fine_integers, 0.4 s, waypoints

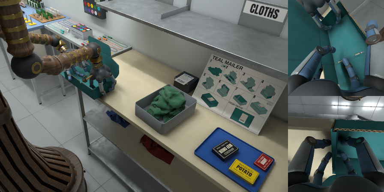R 495 -162 888, 14 -6 -99, 67 74 5, 49, tips 0 -34 178, 34 0 179, 0 34 178, -32 0 175. L 503 60 922, 16 -84 -52, -98 -19 1, 175, tips 0 125 174, 15 0 179, 2 -70 179, -46 1 178. Base. Camera -185 -1101 1733, 59 53 -61, 69 -72 4
49531,-16245,88820,10842,27811,-122,4859,0,-3387,17811,3447,-25,17884,4,3432,17760,-3247,-10,17526,50332,6041,92235,17732,-14514,9912,17474,0,12462,17358,1492,2,17913,185,-6972,17881,-4577,67,17814,0,0,0

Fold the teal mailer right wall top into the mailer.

49259,-16217,90490,11028,27925,-54,4932,0,-3347,17777,3487,-24,17898,8,3460,17883,-3430,-13,17841,50250,5946,91788,17586,-14487,10102,16000,0,12332,17372,1472,2,17847,308,-6274,17817,-6353,-233,18068,-7,1,0
